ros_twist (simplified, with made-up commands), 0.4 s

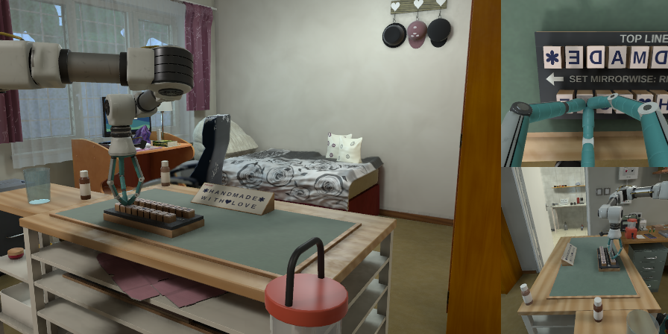R 333 -426 72, 1 -1 -100, -96 -29 -1, 3, tips 0 -5 198, 9 6 198, -3 8 198. Base. Camera -964 -632 398, 98 -14 -17, -14 -99 0

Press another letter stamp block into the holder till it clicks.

twist: {linear: {x: 0.035, y: 0.030, z: 0.065}, angular: {x: 0.00, y: 0.00, z: 0.00}}
gripper: {position: 0.003}
thumb: {thumb_x: 0.000, thumb_y: 0.000, thumb_z: -0.002}
index: {index_x: 0.000, index_y: 0.000, index_z: 0.000}
middle: {middle_x: 0.000, middle_y: 0.000, middle_z: 0.000}
cmd_vel: {linear: {x: -0.001, y: 0.000}, angular: {z: 0.001}}
